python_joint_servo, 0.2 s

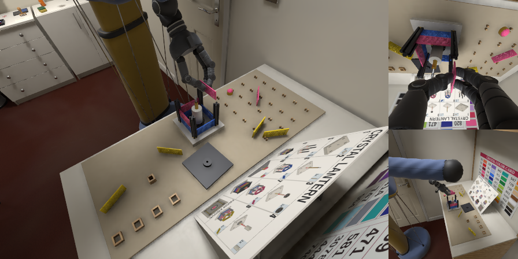R joints 90 47 -118 133 -74 -55 103, 645 -264 1059, 59 -12 -80, 27 96 6, 0, tips 0 -10 176, 15 10 178, -15 10 178. Torso joints 929. Base. Camera 952 -676 1472, -41 45 -79, 80 60 -7
arm.servo_j([1.579, 0.813, -2.059, 2.325, -1.285, -0.961, 1.790])
arm.gripper.move(0.000)
arm.move_thumb(0.000, -0.010, 0.176)
arm.move_index(0.015, 0.010, 0.178)
arm.move_middle(-0.015, 0.010, 0.178)
torso.move(0.929)
base.move(0.000, 0.000, 0.000)

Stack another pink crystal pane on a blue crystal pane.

arm.servo_j([1.575, 0.813, -2.060, 2.324, -1.282, -0.966, 1.788])
arm.move_thumb(0.000, 0.013, 0.164)
arm.move_index(0.015, -0.007, 0.169)
arm.move_middle(-0.015, -0.008, 0.169)
